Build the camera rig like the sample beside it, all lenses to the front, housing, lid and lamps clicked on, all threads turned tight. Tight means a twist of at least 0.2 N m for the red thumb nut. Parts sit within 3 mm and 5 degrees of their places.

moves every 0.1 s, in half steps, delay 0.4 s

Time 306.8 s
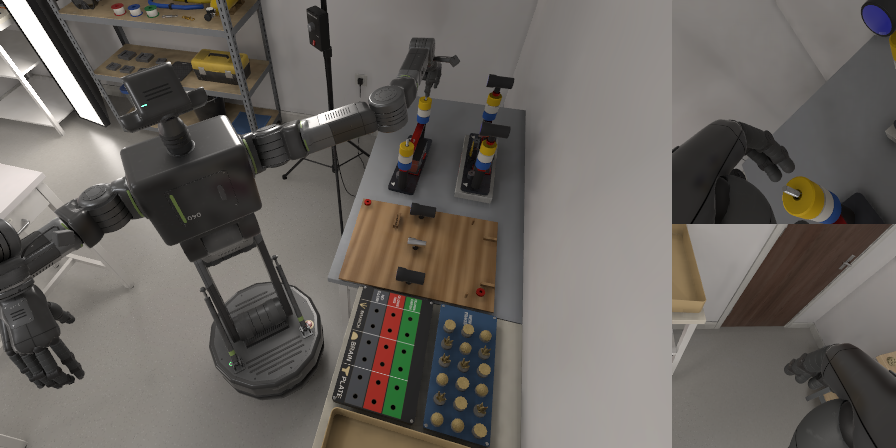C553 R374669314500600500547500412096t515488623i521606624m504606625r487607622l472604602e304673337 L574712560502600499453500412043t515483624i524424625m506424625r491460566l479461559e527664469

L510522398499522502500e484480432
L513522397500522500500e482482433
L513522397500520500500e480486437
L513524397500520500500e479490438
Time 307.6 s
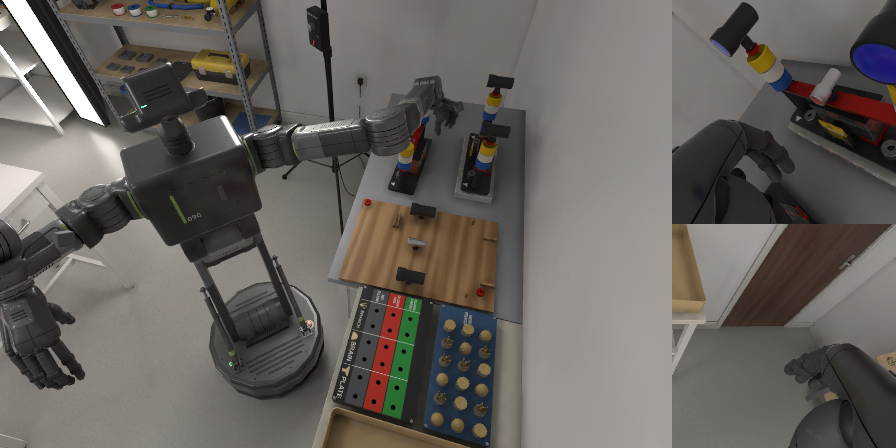C553 R374670314500600500547500412096t515488623i521606624m504606625r487607622l472604602e304673337 L580722517501600500428501430041t515481624i524425625m506425625r490460566l479461560e522656437

L513524397499520502500e475502452
L514522400500520500500
L514524400500522500500
L512524399500522500500
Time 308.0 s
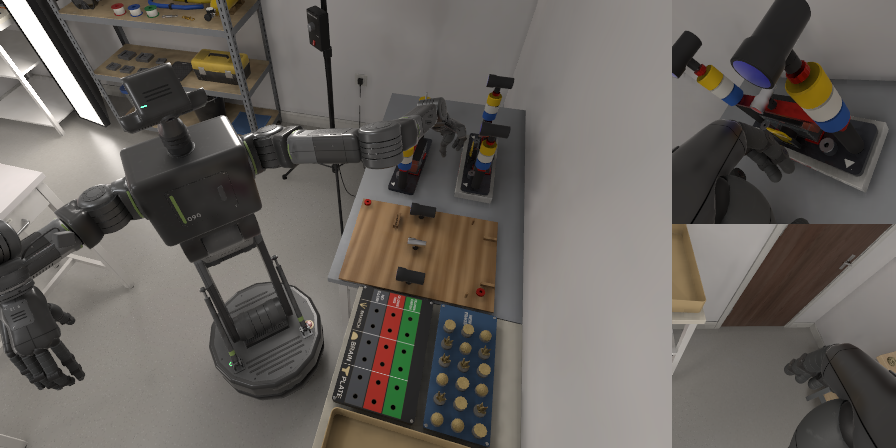C553 R374670314500600500547500412096t515488623i521606624m504606625r487607622l472604602e304673337 L583727496501600500419501442041t515481624i524425625m506425625r490460566l479461560e518655424

L513524397500520500500
L513522397498520499500e476510463
L513524397498522499500e478508469
L513524402500522500500e479516470
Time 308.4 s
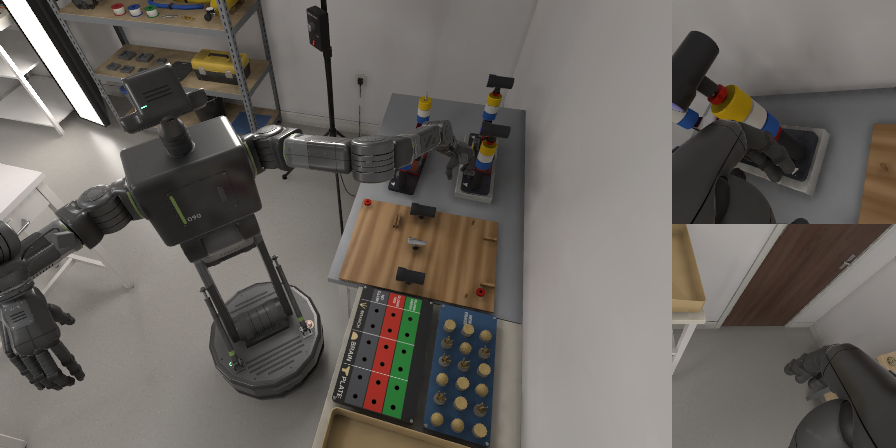C553 R374670314500600500547500412096t515488623i521606624m504606625r487607622l472604602e304673337 L586732474501600500411501455041t515481624i524425625m506425625r490460566l479461560e512657414

L513524402500520500500e479520470
L513522402500520500500e480520472
L514524400500520500500e483522476
L514524400500522500500
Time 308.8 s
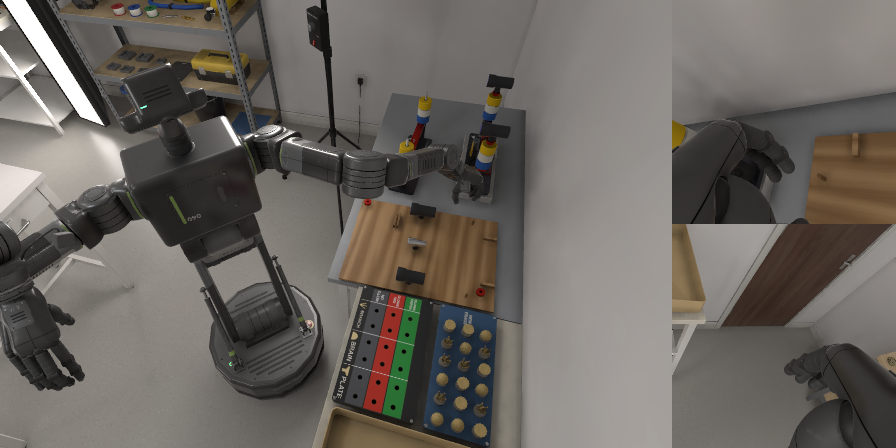C553 R374670314500600500547500412096t515488623i521606624m504606625r487607622l472604602e304673337 L589738453501600500405501469041t515481624i524425625m506425625r490460566l479461560e507659406

L514524400500522500500
L511524401498520499500
L511524401498520499500
L513526402500520500500e497532492
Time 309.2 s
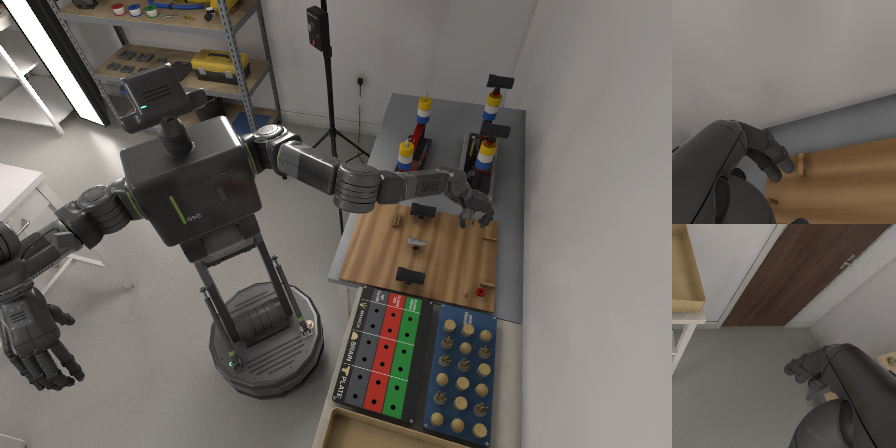C553 R374670314500600500547500412096t515488623i521606624m504606625r487607622l472604602e304673337 L592743431500600500401500484041t515481624i524425625m506425625r490460566l479461560e503664400

L513532415500518500500e505538498
Re501504498 L510540429498516499500e506542501
Re496498503 L505548458e507544504
L503546481498504499500
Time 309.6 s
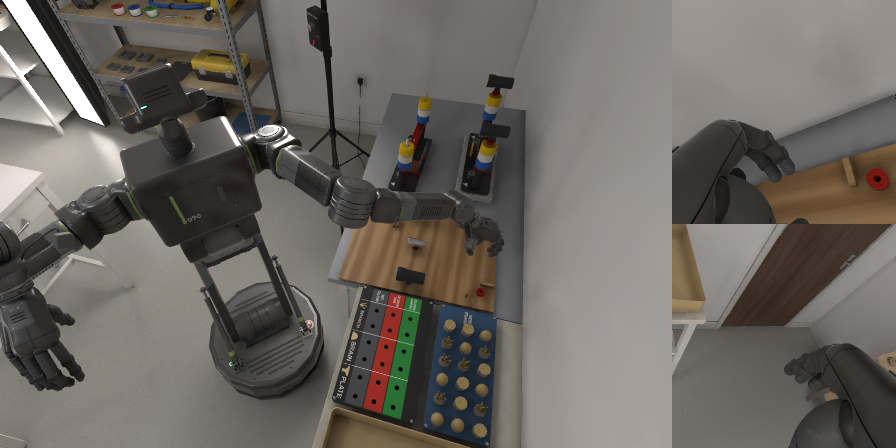C553 R374670313500600500547500412096t515488623i521606624m504606625r487607622l472604602e304673337 L595749410500600500400500499041t515481624i524425625m506425625r490460566l479461560e500671396

L501534498
hold
L499498502
hold
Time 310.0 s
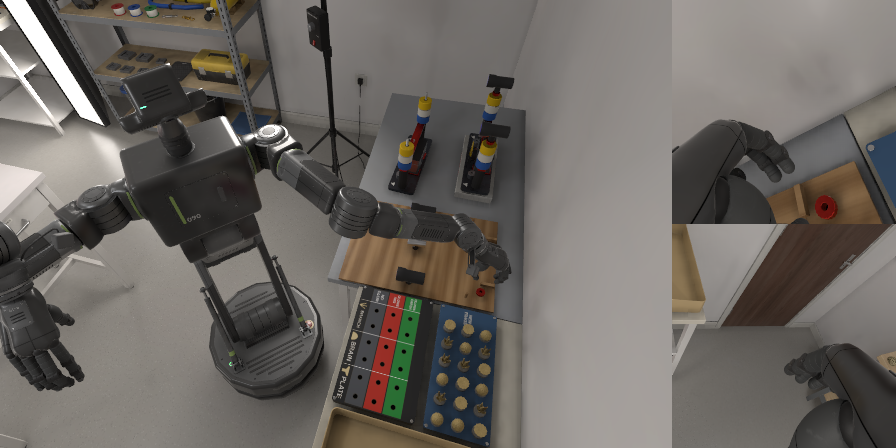C553 R374670313500600500547500412096t515488623i521606624m504606625r487607622l472604602e304673337 L597757394500600500400500510041t515481624i524425625m506425625r490460566l479461560e501680396

hold
hold
L498498504
L499498506
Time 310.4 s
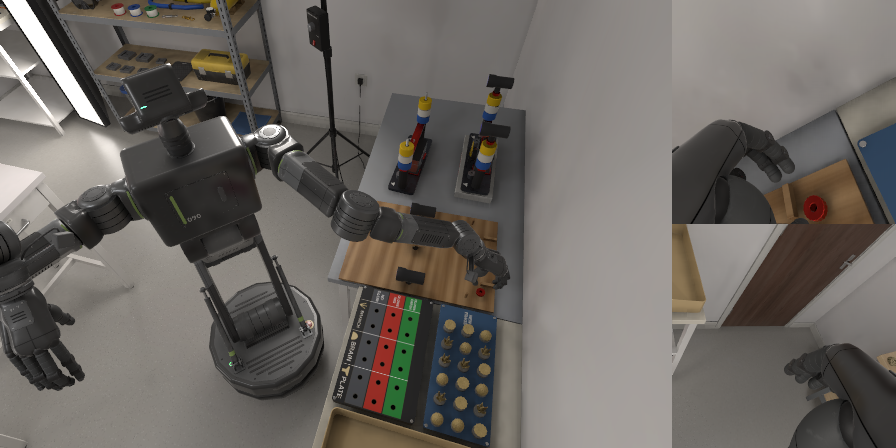C553 R374670314500600500547500412096t515488623i521606624m504606625r487607622l472604602e303673338 L597762394500600500401500510041t515481624i524425625m506425625r490460566l479461560e502683396

hold
hold
hold
L499510502
L499522502
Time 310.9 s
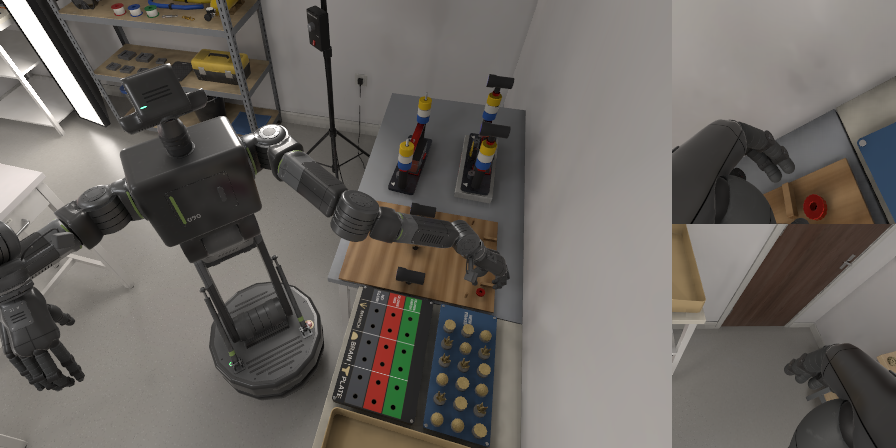C553 R374670313500600500547500412096t515488623i521606624m504606625r487607622l472604602e303673338 L597762394500600500401500510041t515481624i524425625m506425625r490460566l479461560e502683396

L500536504502500501500
L500544504
L501546503
L501540503
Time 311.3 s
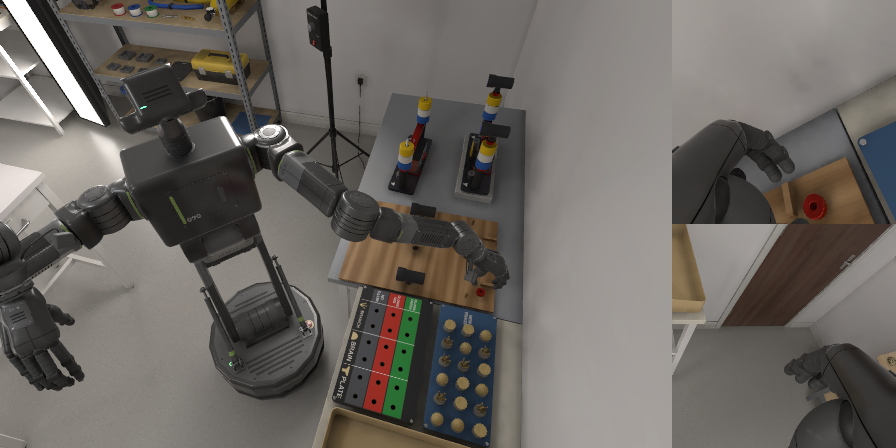C553 R374670313500600500547500412096t515488623i521606624m504606625r487607622l472604602e303673338 L597764394500600500401500510041t515481624i524425625m506425625r490460566l479461560e502683397

L499530502
L499522502
hold
hold
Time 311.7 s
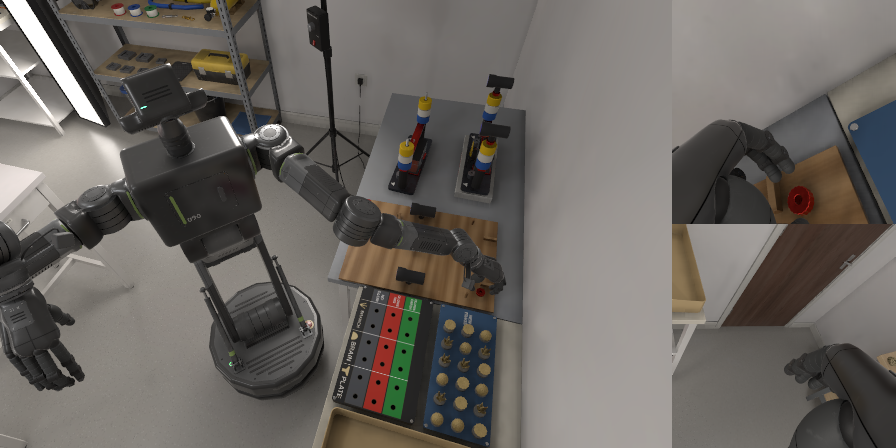C553 R374670313500600500547500412096t515488623i521606624m504606625r487607622l472604602e303673338 L598773395500600501401500510041t515481624i524425625m506425625r490460566l479461560e503690398

hold
hold
hold
Lt500498500i500502500m500502500
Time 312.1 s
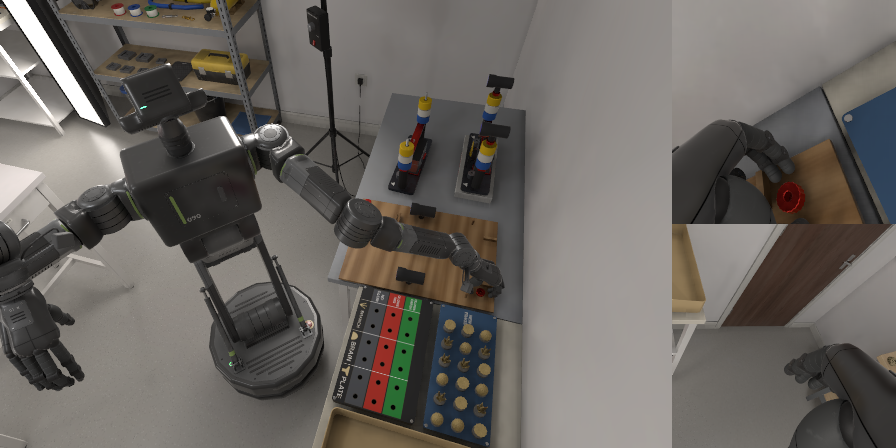C553 R374670314500600500547500412096t515488623i521606624m504606625r487607622l472604602e303673338 L598776395500600500401500510041t515481624i524425625m506425625r490460566l479461560e504694399

Lt500495500i500504500m500504500
L499502502m500504500
Lt500496500i500504500m500504500
Lt500496500i500504500m500504500
L499502502i500504500m500504500
Lt500496500i500504500m500504500
Lt500496500i500505500m500504500
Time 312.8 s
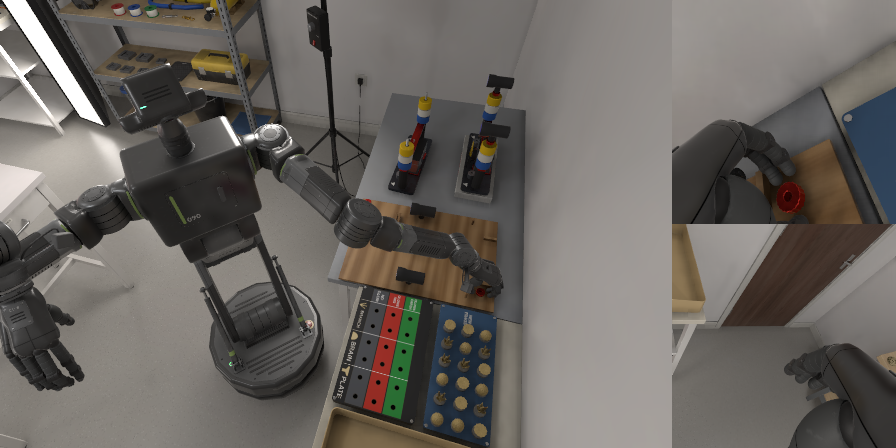C553 R374670314500600500547500412096t515488623i521606624m504606625r487607622l472604602e303673338 L598776395500600500401500510035t515478624i524428625m506429625r490460566l479461560e504694399

Lt500495500i500505500m500504500
Lt500494500i500505500m500504500
L501502503t500494500i500505500m500504500
Lt500493499i500505500m500504500
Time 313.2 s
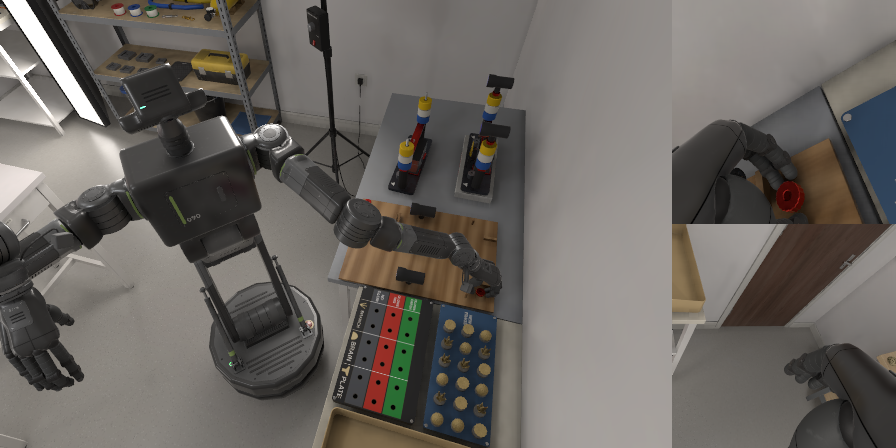C553 R374670313500600500547500412096t515488623i521606624m504606625r487607622l472604602e303673338 L597776395500600500401500510028t515477624i524432625m506434625r490460566l479461560e504694399

Lt500498499i500505500m500499500
Lt500491498i499502499m500502499r500500499l500500499
Lt502480494i498506497m500507496r500500497l500500498
Lt503471490i498511495m500512495l501500497
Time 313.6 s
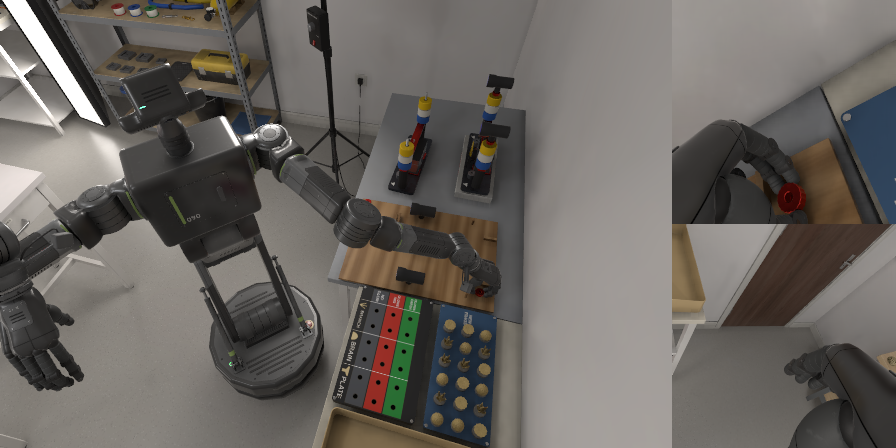C553 R374670313500600500547500412096t515488623i521606624m504606625r487607622l472604602e303673338 L597776395500600500401500510021t515474625i524438626m506438625r490460566l479461560e504694399

Lt504470489i498513495m499513494r500500497
Lr500500497l501499497
Lt503472490r500500497
Lr500500497l500500498
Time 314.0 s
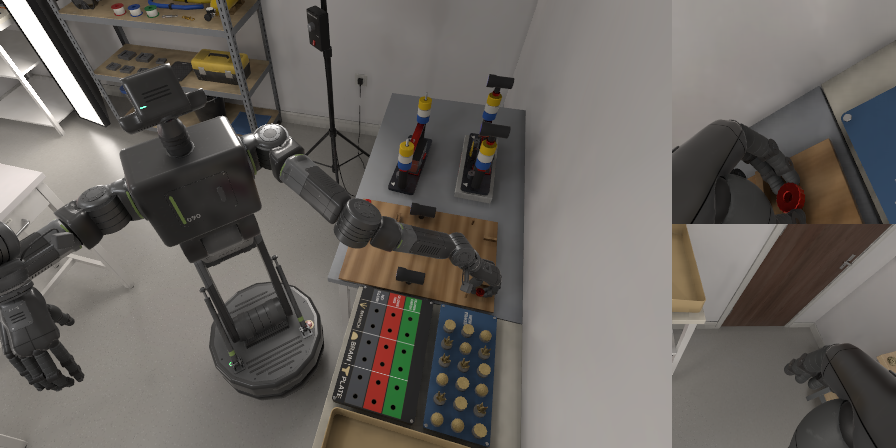C553 R374670313500600500547500412096t515488623i521606624m504606625r487607622l472604602e303673338 L597776395500600500401500510018t515472624i523439625m506439625r490460564l478461558e504694399

Lr500499497l500500498
hold
Lr500499498l500499498
hold
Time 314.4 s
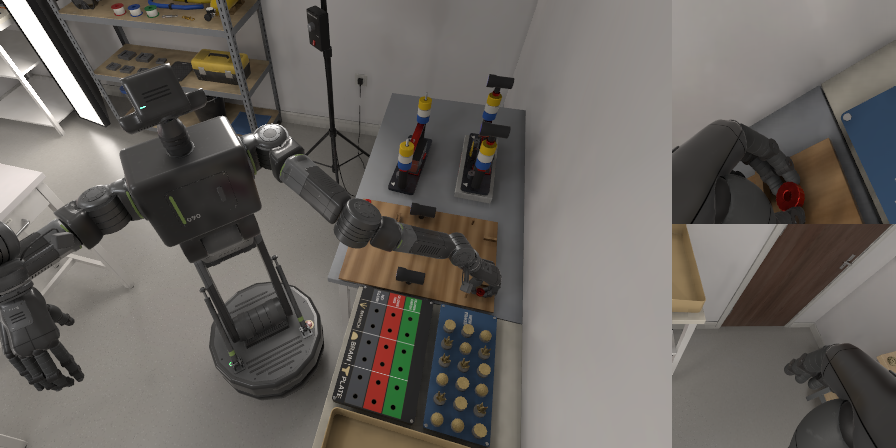C553 R374670313500600500547500412096t515488623i521606624m504606625r487607622l472604602e303673338 L597776395500600500401500510016t515471624i524440625m505439625r490460561l479460555e504694399

L501498503e504492502
L501478503i497513495r500499498l500499498
L498456508
L489438526500498500500
L478432549500496500500i498514495r499498499
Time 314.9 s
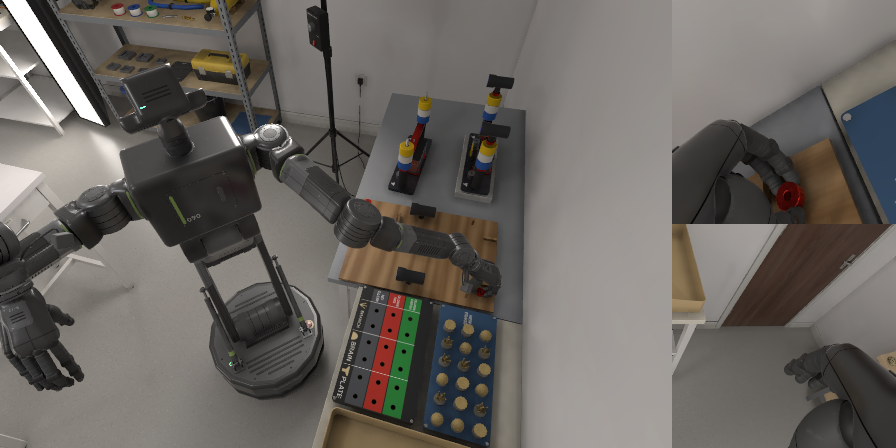C553 R374670313500600500547500412096t515488623i521606624m504606625r487607622l472604602e303673338 L597776395500600500401500510016t515471624i524440625m505439625r490459558l478459553e504694399

L467434571500492500500
L462440586500490500500e489426495
L460446594500490500500e493434501
L458448598500490500500e494442504
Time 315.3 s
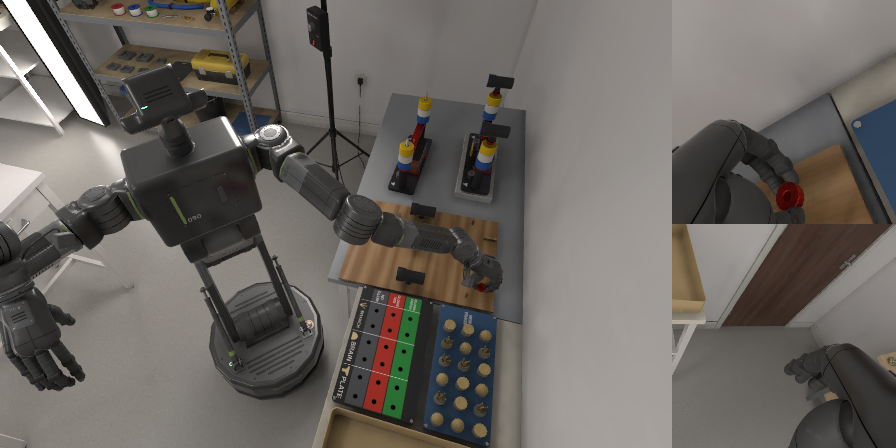C553 R375670313500600500547500412096t515488623i521606624m504606625r487607622l472604602e303673338 L597769397500600501400500510016t515470624i523439625m505439625r490458556l478458551e503687398

L459450596502490501500e494456504
L460450594502490501500e495458506
L459450596499490502500e499460511
L459450596499490502500e502460514
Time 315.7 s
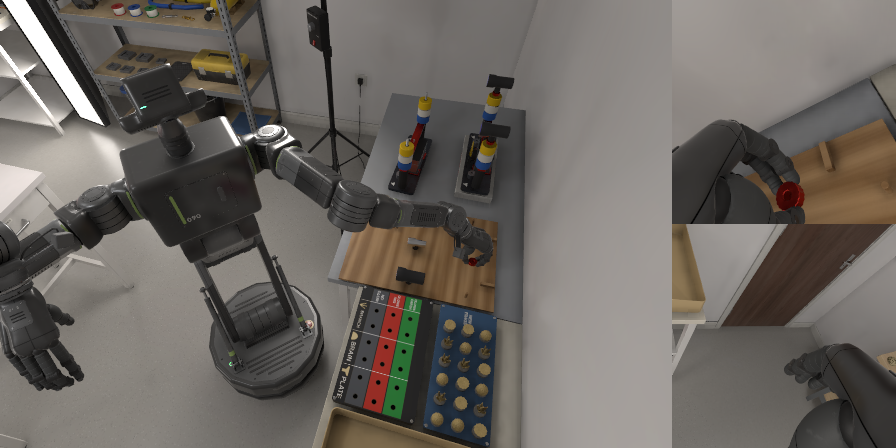C553 R374670314500600500547500412096t515488623i521606624m504606625r487607622l472604602e303673338 L590757413500600500400500503016t515470624i524439625m505439625r490457555l478458551e501672396

L459450596502492501500e506464519
L459450596502490501500e508462524
L459450596500490500500e511462528
L459450596500490500500e514464531
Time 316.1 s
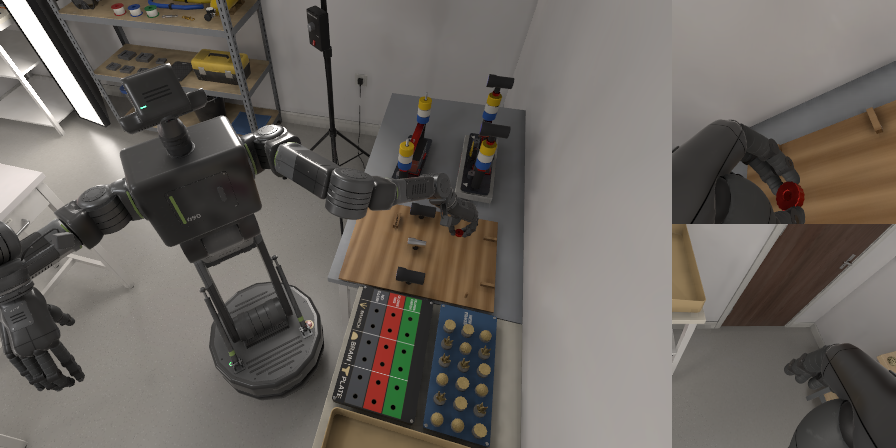C553 R374670313500600500547500412096t515488623i521606624m504606625r487607622l472604602e303673338 L581746433500600500400500496016t515470624i524439625m505439625r490457555l478458551e500663397

L459448596500490500500e516464535
L460450594499490502500e517466537
L460450594499490502500e517466542
L460450594502490501500e517468546
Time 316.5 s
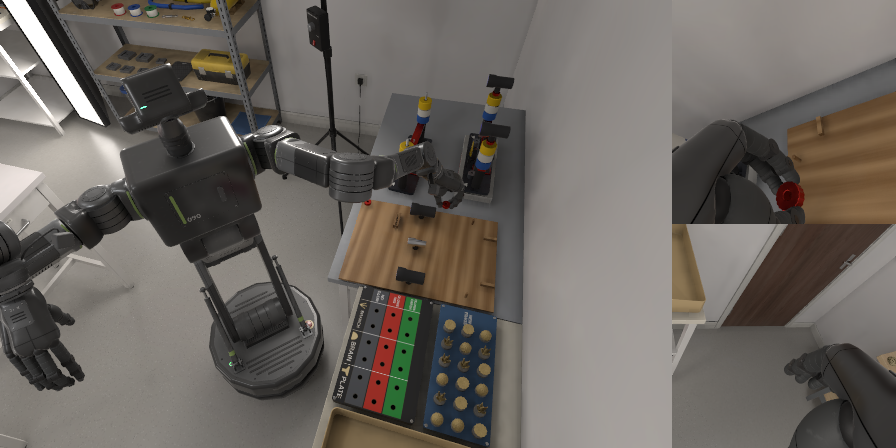C553 R374670314500600500547500412096t515488623i521606624m504606625r487607622l472604602e303673338 L572736453500600501401500489016t515470624i524439625m505439625r490457555l478458551e501655402

L458450593502490501500
L458450593500490500500
L459450596500490500500
L460452594500490500500
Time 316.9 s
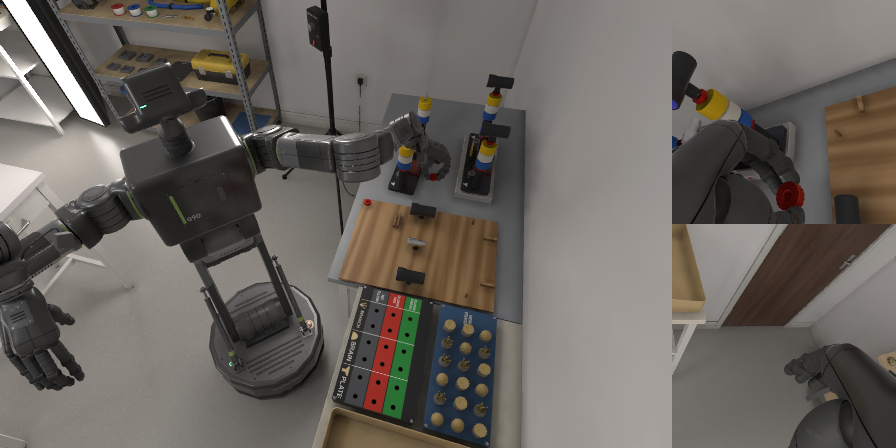C553 R374670314500600500547500412096t515488623i521606624m504606625r487607622l472604602e303673338 L564726472500600500402500482016t515470624i524439625m505439625r490457555l478458551e505647410

L463462584500492500500e516478557
L470474570502492501500e513484551
L479498547
L489518526
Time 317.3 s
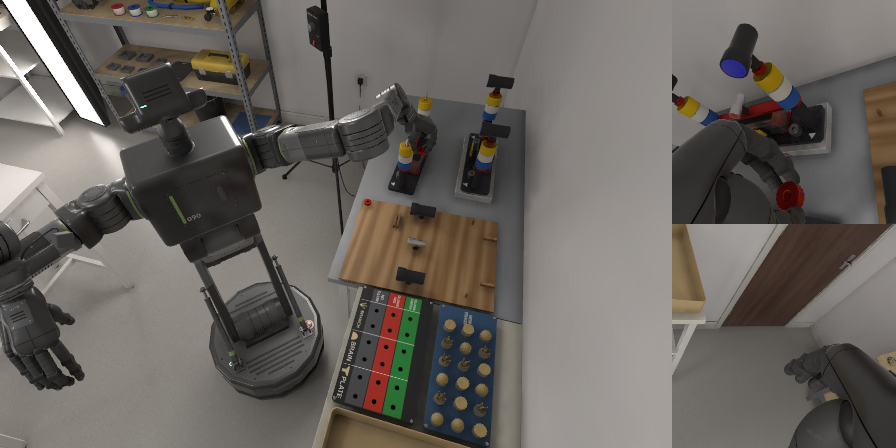C553 R374670314500600500547500412096t515488623i521606624m504606625r487607622l472604602e303673338 L555715492500600500403500475016t515470624i524439625m505439625r490457555l478458551e508641421

L496520507500498500500
hold
hold
hold
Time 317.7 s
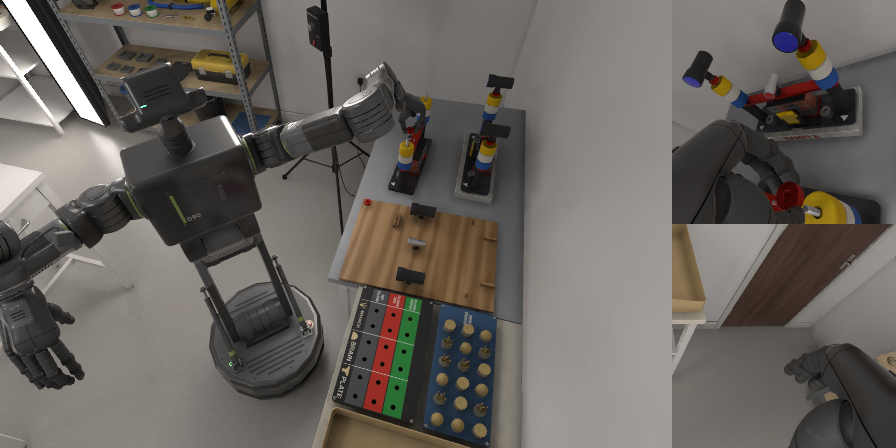C553 R374670314500600500547500412096t515488623i521606624m504606625r487607622l472604602e303673338 L549711507500600501405500470016t515470624i524439625m505439625r490457555l478458551e512638431

hold
hold
hold
hold
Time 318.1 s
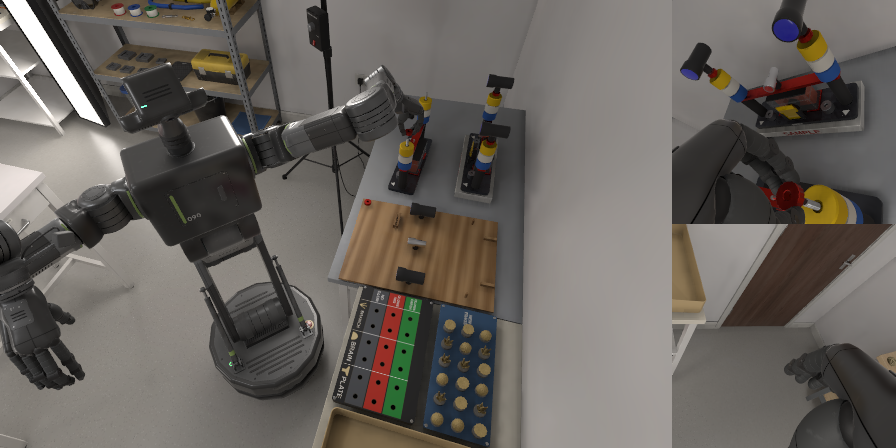C553 R374670314500600500547500412096t515488623i521606624m504606625r487607622l472604602e303673338 L549713508500600500405500469016t515470624i524439625m505439625r490457555l478458551e513639432

hold
L499510497503502499500t503474490i497515494
L497520496
L498520499
L500516500
L500516500
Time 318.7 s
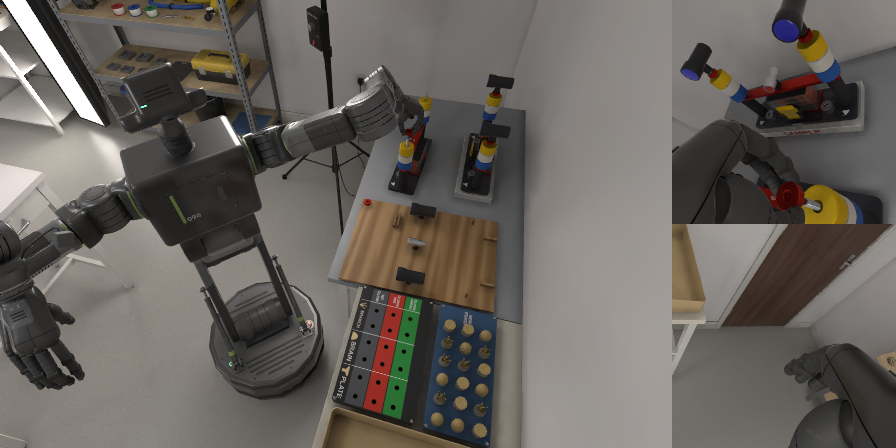C553 R374670314500600500547500412096t515488623i521606624m504606625r487607622l472604602e303673338 L549713508500600501405500469016t515470624i524439625m505439625r490457555l478458551e513639432

L498516499
hold
L498502499
hold
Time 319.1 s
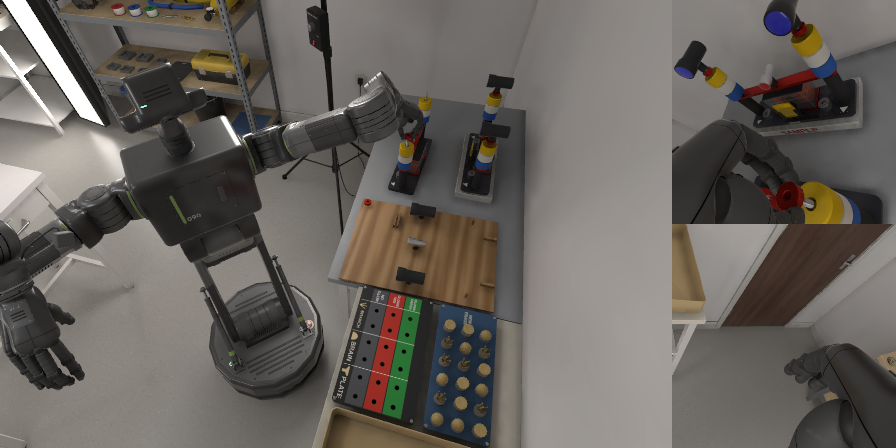C553 R374670314500600500547500412096t515488623i521606624m504606625r487607622l472604602e303673338 L549718508500600502405501470016t515470624i523439625m505439625r490457555l478458551e514641433

hold
L498508499
L498520499
L500522500
L500516500501504498500
